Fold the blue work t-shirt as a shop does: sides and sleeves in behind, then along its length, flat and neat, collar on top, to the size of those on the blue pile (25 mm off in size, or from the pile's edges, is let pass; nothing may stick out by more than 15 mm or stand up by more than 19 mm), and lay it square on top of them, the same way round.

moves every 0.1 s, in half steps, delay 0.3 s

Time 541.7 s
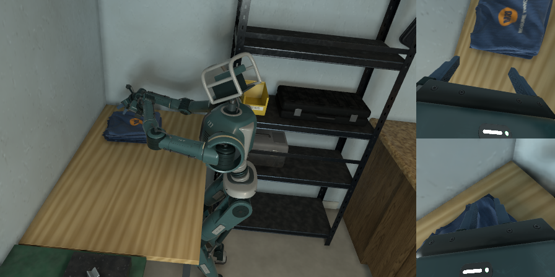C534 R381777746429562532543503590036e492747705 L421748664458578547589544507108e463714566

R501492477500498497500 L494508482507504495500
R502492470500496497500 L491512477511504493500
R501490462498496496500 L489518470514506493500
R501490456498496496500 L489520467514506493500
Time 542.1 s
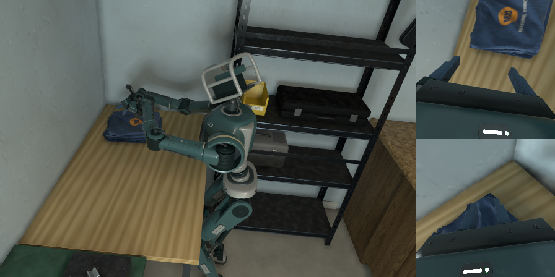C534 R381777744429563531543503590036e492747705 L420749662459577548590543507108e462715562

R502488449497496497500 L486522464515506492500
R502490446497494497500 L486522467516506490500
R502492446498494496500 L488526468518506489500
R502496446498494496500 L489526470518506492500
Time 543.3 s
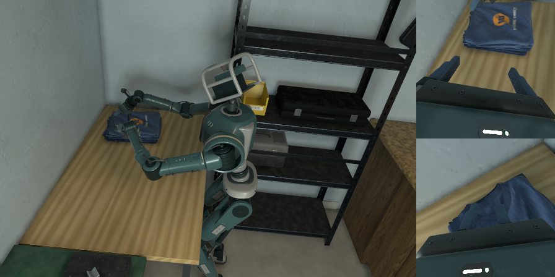C534 R382772713431570521532504594036e493753702 L414763646479560577597523508108e464739539

R500514448498494496500 L494530495518504492500
R499516449500494497500 L495530496518502492500
R500518450500494497500 L497530497516502493500
R502516454497494497500 L498528499515502495500
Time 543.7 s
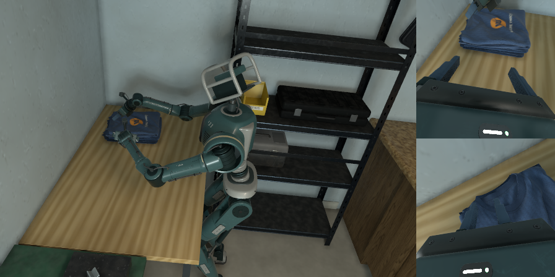C534 R383774701433572516528504596036e492755699 L413769644485551585598516508108e467747539

R501516459497494497500 L498526499515502495500
R500516466500494497500 L498522499512500495500
R501512474 L500516500508500497500
R502506483500498500500 L500510500505500497500
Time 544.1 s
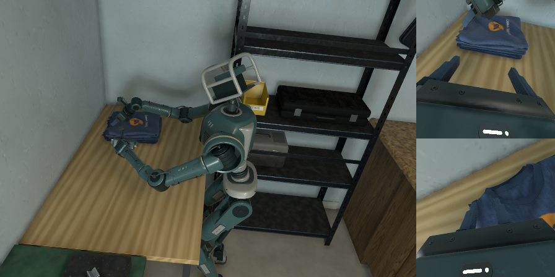C534 R383778691433573513524505597036e492757696 L412775644489541591599510508108e471755541

R499504492
L500502500
hold
hold
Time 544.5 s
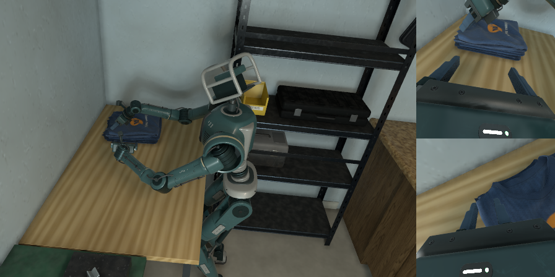C534 R383780686434574511521504598036e492758695 L412778644490536593599507508108e473757542

R500500497
R500504497498500499503
R498508496
R498510496500500500503
R498512493
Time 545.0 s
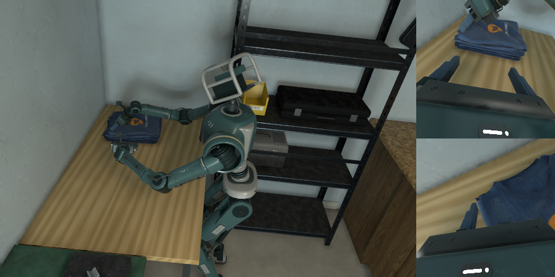C534 R383780686434574511521505598037e491758694 L412779644490536593599507508108e473757542

R498516493
R498518496
R498518499
R500518500
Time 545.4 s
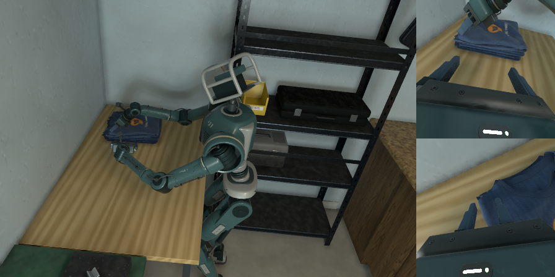C534 R382784684434574511521505598040e491759693 L412778644490536593599507508108e473757542

R500518500
R500516500
R498512499
R500510500
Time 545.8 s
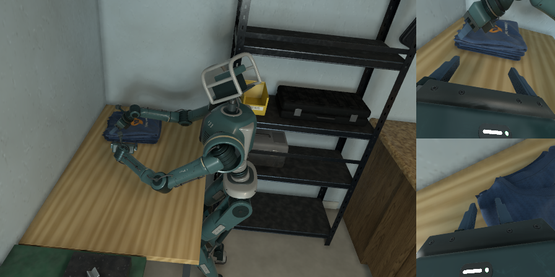C534 R382787684434574511521505598040e492760693 L412778644490536593599507508108e473757542

R500508500
hold
hold
hold
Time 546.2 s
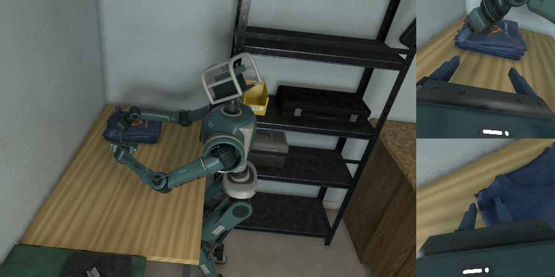C534 R382789684434574511521505598040e492760692 L412779644490536593599507508108e473757542

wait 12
R500500503500500500495
R502500507500500500490
R502500510
R502500510500500500493
R501500508
R502500507500500500496
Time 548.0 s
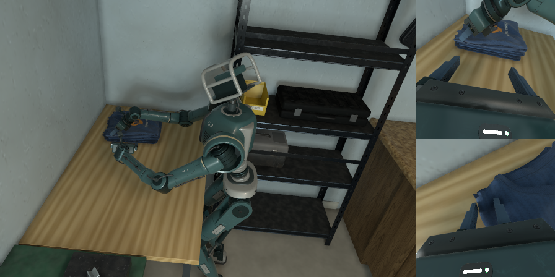C534 R382789685434574511521505598030e492760693 L412779644490536593599507508108e473757542

R502498507
R502498507500500500494
R500500506
R502500504
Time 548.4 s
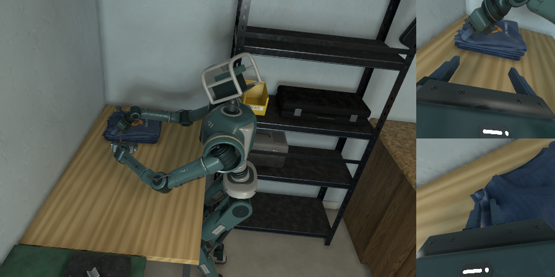C534 R383789687434574511521505598020e493760694 L412779644490536593599507508108e473757542

hold
hold
hold
R500502500500500500496
